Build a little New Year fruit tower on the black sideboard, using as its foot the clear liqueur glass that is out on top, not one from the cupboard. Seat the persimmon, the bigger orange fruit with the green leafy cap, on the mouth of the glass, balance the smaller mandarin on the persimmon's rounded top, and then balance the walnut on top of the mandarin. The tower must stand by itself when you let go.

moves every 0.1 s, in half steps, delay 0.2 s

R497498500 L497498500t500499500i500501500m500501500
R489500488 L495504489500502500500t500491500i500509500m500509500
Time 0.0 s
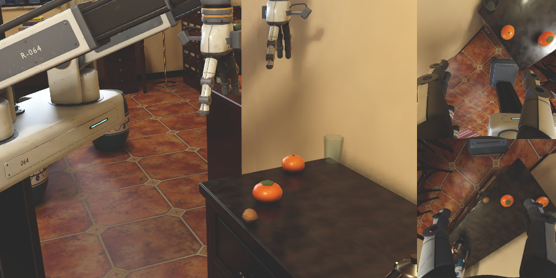C519 R503563494500600500537500593126t500425646i512574647m488574647e479511497 L543560582500600500464500407126t500575645i512426647m488426647e518508582

R475504474 L491516470501504501500t500488500i500512500m500512500
R457508452 L487530446503514503500t500489500i500511500m500511500
R442512434 L484542429504526507500t500492500i500511500m500511500
R432514421 L483546422505534509500t500493500i500511500m500511500
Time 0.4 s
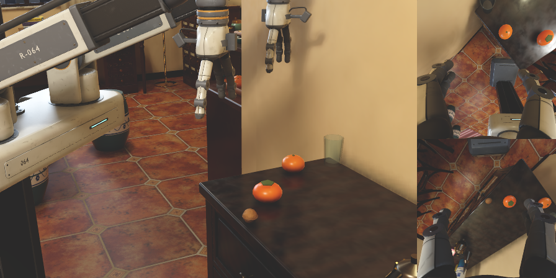C519 R498565488500600500537500593126t500425646i512574647m488574647e474513492 L541564576499600501459500409109t500564646i512438647m488438647e518511577

R428516416 L482548423507536510500t500494500i500511500m500511500
R425516416 L483546428507536510500t500494500i500504500m500504500
R425516416 L486544433508536509500t500494500i500504500m500504500
R430514418 L487542435508538509500t500501500i500503500m500503500
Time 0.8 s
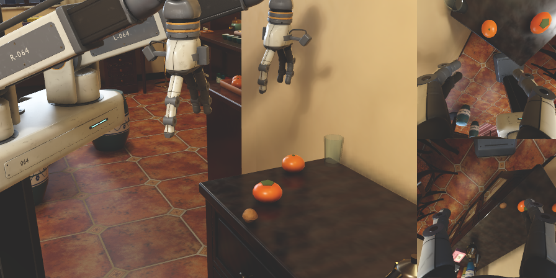C519 R484568471501600500537499593126t500425646i512574647m488574647e461516479 L538575560493599507437501422089t500556646i512449647m488449647e518520560

R431514419 L487540435510538507500t500487500i500514499m500514499
R442512434 L487538435510536507500t500497500i500501500m500501500
R460508455 L487538437511536506500t500492500i500504500m500504500
R478504477 L487538437510538504500t500503499i500494500m500494500
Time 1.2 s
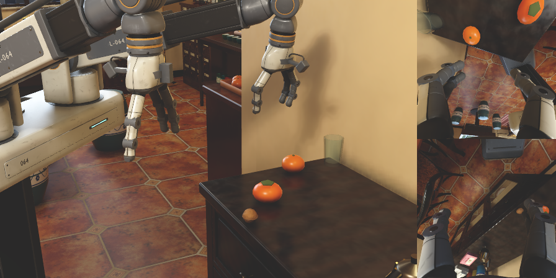C519 R470572454501600500537499593126t500425646i512574647m488574647e448520466 L536584546490598517418502442073t500547646i512457647m488457647e518528544

L486538436510538504500
L487536435511536503500
L487538432511536503500t500501500
L486540430511538503500
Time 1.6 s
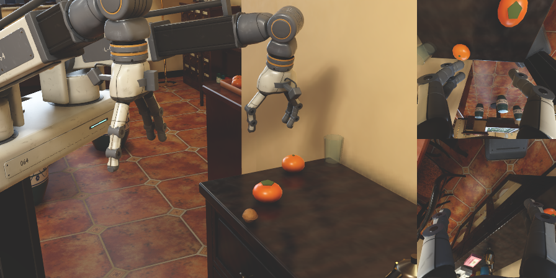C519 R467573451500600500537500593126t500425646i512574647m488574647e446520464 L533593532493596528406502467081t500550645i512452647m488452647e515537527

L484542429513538502500
L483542428511536500500
L485544426510534499500
L487540437508528500500
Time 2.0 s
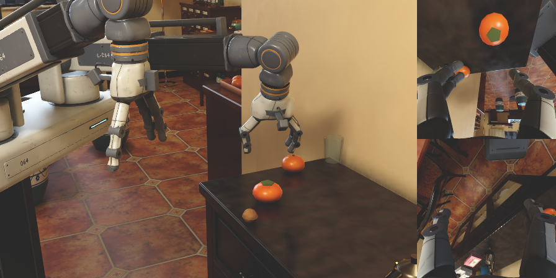C519 R467573451500600500537500593126t500425646i512574647m488574647e446520464 L531602517500593537400502494081t500550646i512451647m488451647e509546509

L490528457506520500500
L493518476503512497500
L496510490501506499500
L497504497500502500500
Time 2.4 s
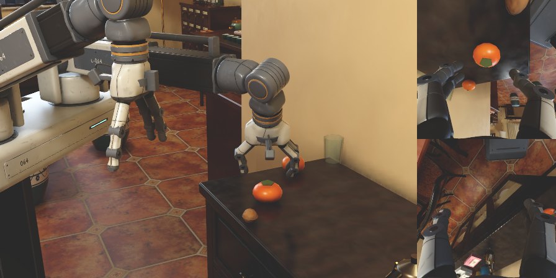C519 R467573451500600500537500593126t500425646i512574647m488574647e446520464 L529609507507591542401503510081t500550646i512451647m488451647e505553498

hold
L499500501
hold
hold
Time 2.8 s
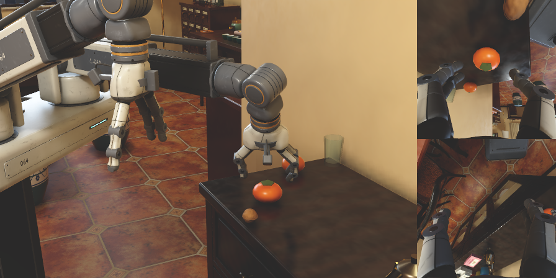C519 R467573451500600500537500593126t500425646i512574647m488574647e446520464 L529610506507591542401503511081t500550646i512451647m488451647e505554497

hold
hold
L499496501
R497494503 L497494503
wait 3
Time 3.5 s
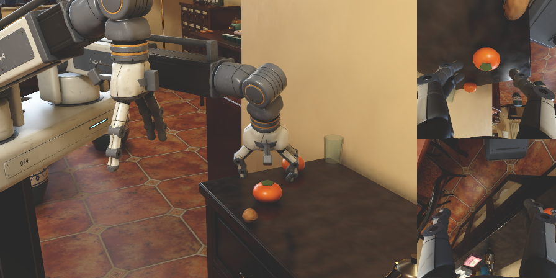C519 R467572451500600500537500593126t500425646i512574647m488574647e446520464 L529610506507591542401503511081t500550646i512451647m488451647e504553497

L500516508
L501538518
L502550523
L502548523
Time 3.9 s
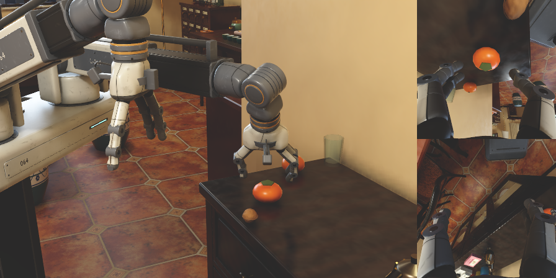C519 R467572451500600500537500593126t500425646i512574647m488574647e446520464 L529612507507591542401503511081t500550646i512451647m488451647e505557499

L502538517
L500524511
L500512506
L498504504
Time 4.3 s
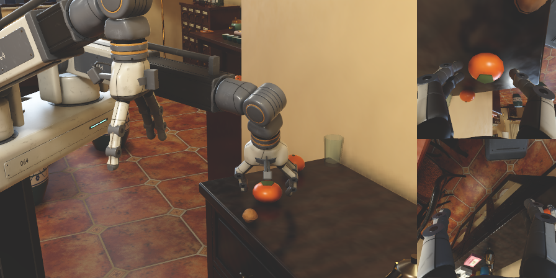C519 R467572451500600500537500593126t500425646i512574647m488574647e446520464 L530621511507591542401503511081t500550646i512451647m488451647e505563501

hold
L499500501
hold
hold
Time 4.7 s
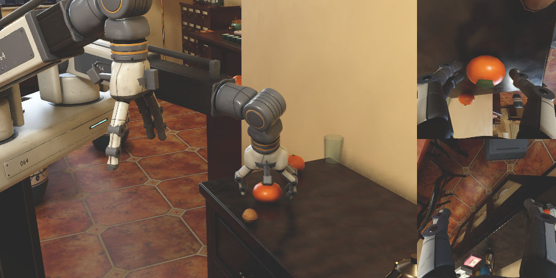C519 R467572451500600500537500593126t500425646i512574647m488574647e446520464 L530624512507591542401503511081t500550646i512451647m488451647e505565502

hold
Lt500494500i500505500m500505500
hold
Li500505500m500505500
Li500505500m500505500
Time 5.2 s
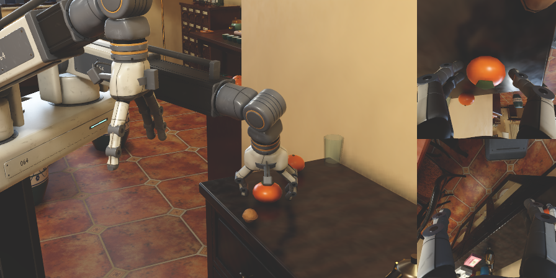C519 R467572451500600500537500593126t500425646i512574647m488574647e446520464 L530624512507591542401503511074t500546646i512454647m488454647e505565502

Lt500499500i500505500m500505500
Lt500498500i500505500m500505500
Lt500496500i500505500m500505500
Lt500495500i500505500m500505500
Lt500495500i500505500m500505500
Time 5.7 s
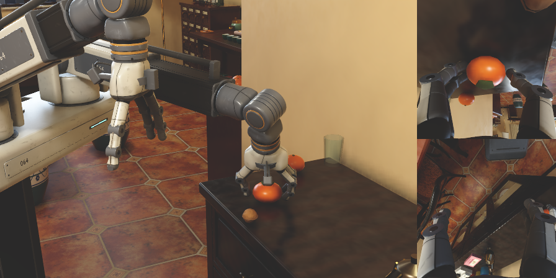C519 R467572451500600500537500593126t500425646i512574647m488574647e446520464 L530624512507591542401503511066t500544646i512460647m488460647e505565502

Lt500495500i500505500m500505500
Lt500500499i500505500m500501500
Li500501500
Lt500496500i500502500m500503500
Lt500492500i500503500m500505500
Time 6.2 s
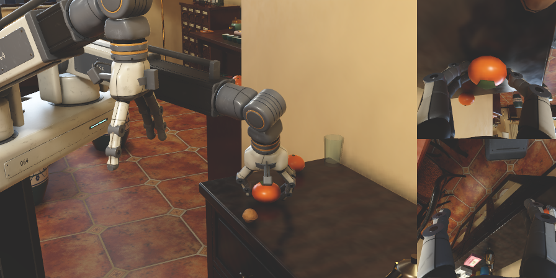C519 R467572451500600500537500593126t500425646i512574647m488574647e446520464 L530624512507591542401503511058t500540645i512466647m488464647e505565502

hold
Li500504499m500505499
Li500505499
hold
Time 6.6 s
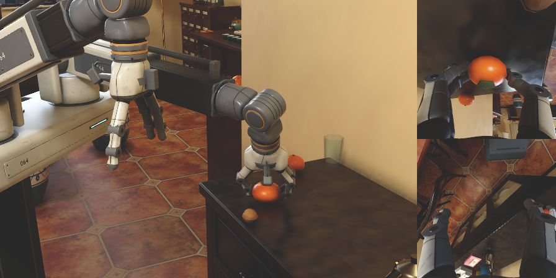C519 R467572451500600500537500593126t500425646i512574647m488574647e446520464 L530624512507591542401503511056t500538646i512466647m488464647e505565502

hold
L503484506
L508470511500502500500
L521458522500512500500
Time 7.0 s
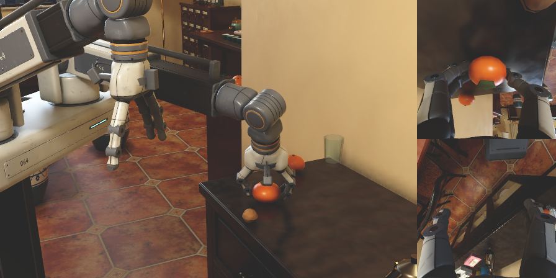C519 R467572451500600500537500593126t500425646i512574647m488574647e446520464 L530624512507591542401503511055t500538646i512467647m488465647e505565502

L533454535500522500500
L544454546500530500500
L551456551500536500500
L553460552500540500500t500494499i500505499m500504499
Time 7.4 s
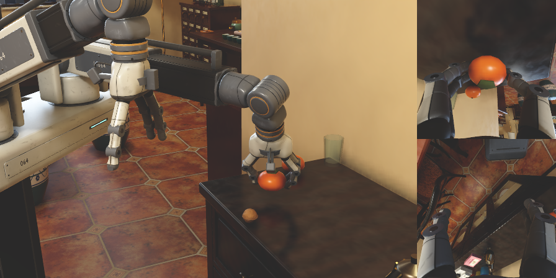C519 R467572451500600500537500593126t500425646i512574647m488574647e446520464 L535616517512591540402503522055t500538646i512467647m488465647e508557509

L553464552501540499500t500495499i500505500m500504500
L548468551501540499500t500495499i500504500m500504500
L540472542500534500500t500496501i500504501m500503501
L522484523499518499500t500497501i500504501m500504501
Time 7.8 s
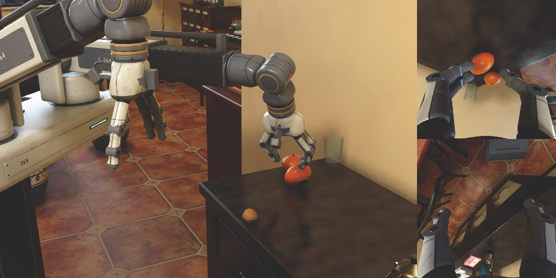C519 R467572451500600500537500593126t500425646i512574647m488574647e446520464 L547608528523591536413503549042t500531645i512472646m488471646e511551521

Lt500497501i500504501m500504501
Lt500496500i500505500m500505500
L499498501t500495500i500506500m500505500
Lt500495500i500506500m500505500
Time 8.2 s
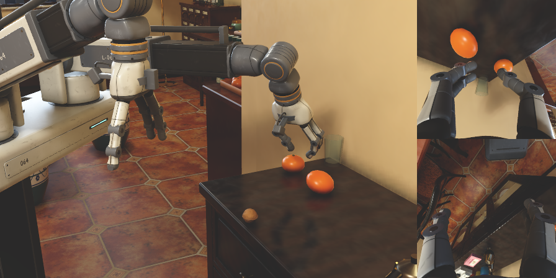C519 R467572451500600500537500593126t500425646i512574647m488574647e446520464 L552605532527591532419503559034t500527645i512476647m488475647e512550524

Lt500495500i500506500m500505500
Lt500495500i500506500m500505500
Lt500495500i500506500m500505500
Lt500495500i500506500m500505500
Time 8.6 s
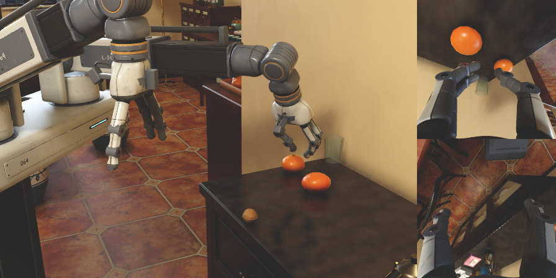C519 R467572451500600500537500593126t500425646i512574647m488574647e446520464 L552605532527591532419503558023t500521645i512482647m488480647e512550524

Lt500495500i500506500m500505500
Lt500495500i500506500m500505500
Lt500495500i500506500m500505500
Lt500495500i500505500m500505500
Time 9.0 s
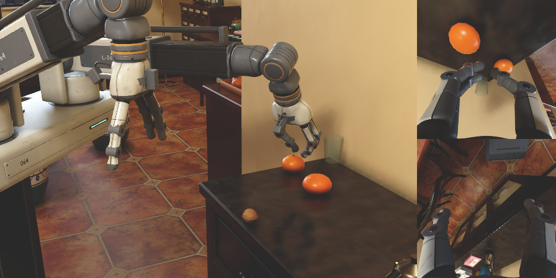C519 R467572451500600500537500593126t500425646i512574647m488574647e446520464 L552605532527591533419503558009t500515645i512490647m488486647e512550524

R500498503t500503500i500497500m500497500 L499496501t500503500i500494499m500498500
R512504513t500512500i500489500m500489500 L497488514t500513500i500484499m500488500
R532512528499500499500i500488500m500488500 L497476531t500521500i500476500m500479500
R553520546499500496500t500510499i500489499m500489499 L498464552t500525500i500472500m500474500
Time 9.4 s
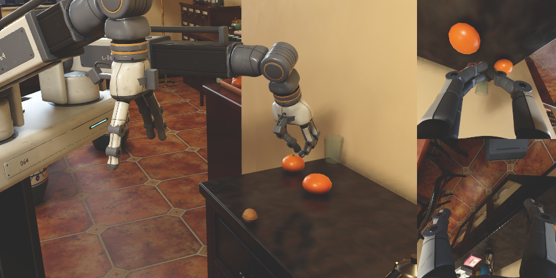C519 R467572452500600500537500593126t500427646i512572647m488572647e447520465 L552605532527591533419503558005t500513645i512492647m488489647e512549525

R568526559497500491500t500507499i500490499m500490499 L499454568t500527500i500471500m500472500
R576532565497500489500t500506500i500489500m500489500 L498446579t500520500i500478500m500479500
R579534568497500489500t500506500i500495500m500495500 L497442583
R581534570497500489500t500506500i500494500m500494500 L495442585
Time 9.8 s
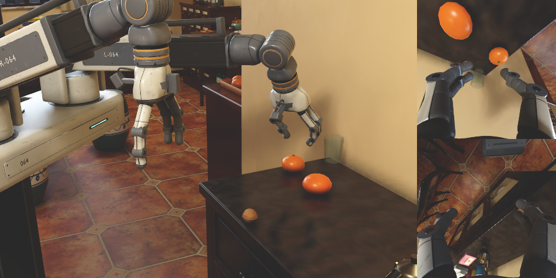C519 R480578462504600498537500593099t500440645i512556646m488556646e456525474 L551597544527591532419503558065t500542646i512460647m488460647e511542537

R582534568496500487500t500505500i500499500m500499500 L497442583
R582534568496500484500t500504501i500492500m500492500 L497442583
R579534568496500484500t500499500i500498500m500498500 L497444583
R579534568496500484500t500501500i500498500m500498500 L497446581
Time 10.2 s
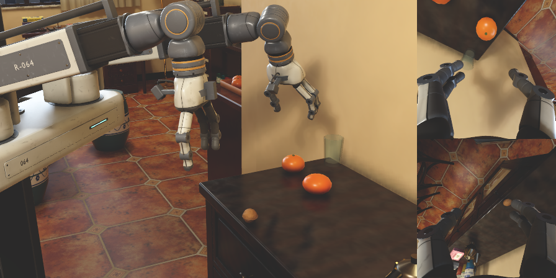C519 R498586476512599496537500593087t500447646i512551646m488551646e467531487 L551585562527591532419504558081t500550646i512451647m488452647e510532552

R582534568496500484500t500516499i500489500m500489500 L498448574
R582532568496500484500t500503500i500501500m500501500 L497460555
R581532570496500487500i500503500m500503500 L498474535
R581532570496500487500 L497486517
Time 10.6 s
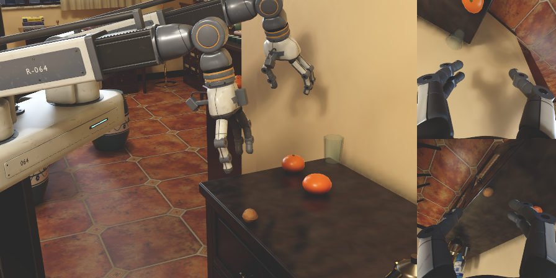C519 R513592489521598493537499593078t500451646i512546647m488546647e475537497 L551576576527591532419504558081t500550646i512451647m488452647e510526562

R582530568496500484500
R581528570496500484500 L497498500500500500500
R581530570496500487500i500501500m500501500
R579528568497498489500
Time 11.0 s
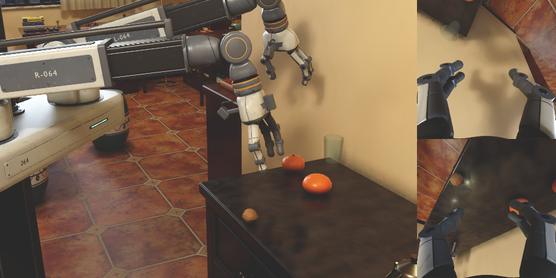C519 R534601506531594489537498593081t500450646i512548647m488548647e491545513 L551572581527591532419503558081t500550646i512451647m488452647e509523566

R575528564497498489500
R557522548499500490500
R538516530
R518508516500500497500
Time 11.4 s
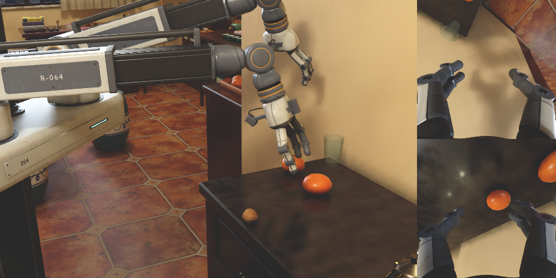C519 R551607520538591487537498593082t500450646i512549647m488549647e503552525 L551573581527591532419503558081t500550646i512451647m488452647e509523566

R510504507
R503502503
R500500500
hold
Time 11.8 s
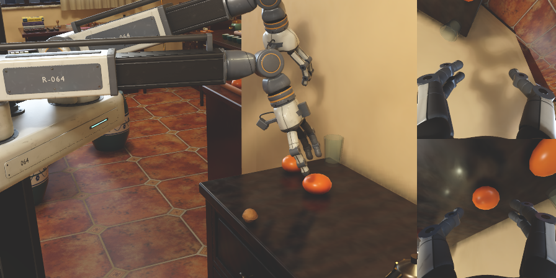C519 R555610523540591487537497593082t500450646i512549647m488549647e505554528 L551573581527591532419503558081t500550646i512451647m488452647e509523566

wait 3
R497496497
L497496497
hold
hold
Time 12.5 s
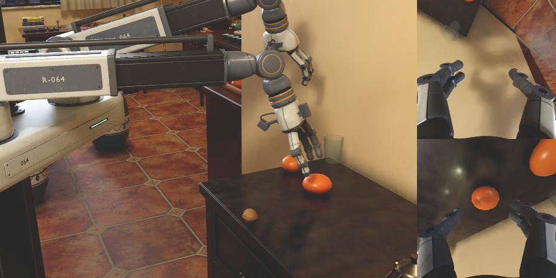C519 R555610523540591487537497593082t500450646i512549647m488549647e505554527 L551573581527591532419503558081t500550646i512451647m488452647e509523566

hold
R503518497
R509538495
R513548490
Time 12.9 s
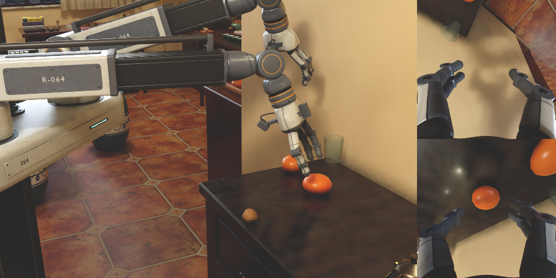C519 R556611523540591487537497593082t500450646i512549647m488549647e506555527 L550573581527591532419503558081t500550646i512451647m488452647e509523566

R513546490
R509536495
R506522497
R501510499
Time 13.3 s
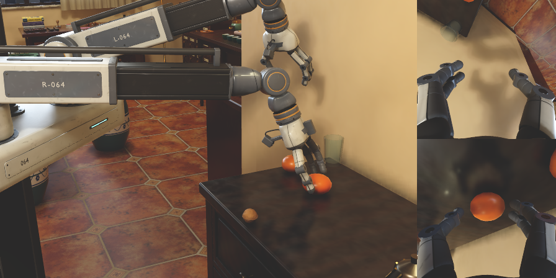C519 R558621521540591487537497593082t500450646i512549647m488549647e509563526 L551573581527591532419503558081t500550646i512451647m488452647e509523566

R500504500
hold
hold
hold
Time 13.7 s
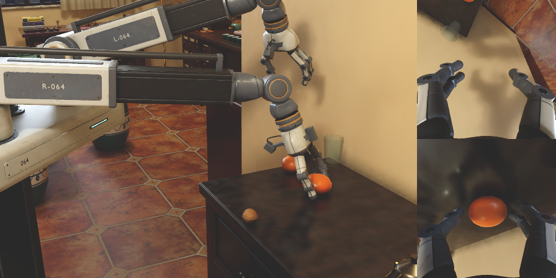C519 R559623521540591487537497593082t500450646i512549647m488549647e509565526 L551573581527591532419503558081t500550646i512451647m488452647e509523566

hold
Rt500504500i500496500m500496500
Rt500505500i500495500m500495500
Ri500495500m500495500
Ri500495500m500495500
Ri500495500m500495500
Rt500502500i500495500m500495500
Rt500503500i500495500m500495500
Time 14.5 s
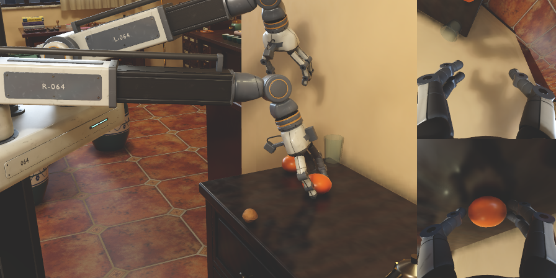C519 R559623521540591487537497593071t500455646i512543647m488543647e509565526 L551573581527591532419503558081t500550646i512451647m488452647e509523566

Rt500504500i500495500m500495500
Rt500504500i500495500m500499500
Rt500505500i500495500m500501500
Rt500505500i500495500
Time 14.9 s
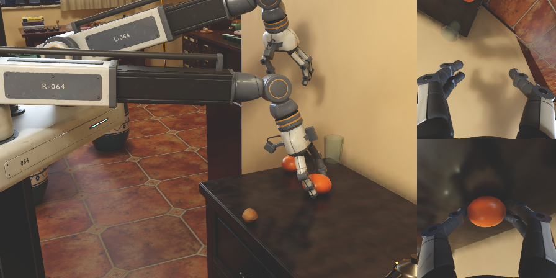C519 R559623521540591487537497593063t500458646i512537647m488538647e509565526 L551573581527591532419503558081t500550646i512451647m488452647e509523566

Rt500500499i500495500
Rt500501500i500499500m500498500
Rt500505499i500497499m500495499
Rt500507499i500497499
Rt500507499i500496499
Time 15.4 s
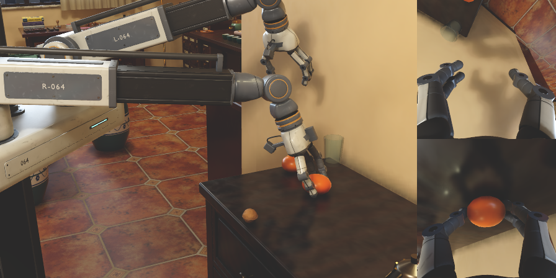C519 R559623521540591487537497593058t500460646i512533647m488538647e509565526 L551573581527591532419503558081t500550646i512451647m488452647e509523566

Ri500495500m500496500
hold
hold
R497482500i500495499 L493492484497500500500
